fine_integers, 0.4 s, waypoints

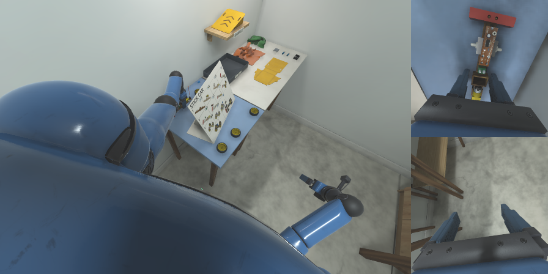R 511 -361 816, 54 13 -83, 2 -99 -14, 94. L 604 549 815, 0 0 -100, 15 99 0, 46. Base. Camera 88 35 1556, 43 26 -86, 52 -86 0
51099,-36107,81582,-28754,323,-8543,9400,60397,54911,81505,-2293,-31298,-43,4630,0,0,0

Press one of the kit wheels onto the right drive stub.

51122,-36082,81598,-28753,322,-8546,9400,60379,54914,81549,-2121,-31346,-74,0,17,15,7
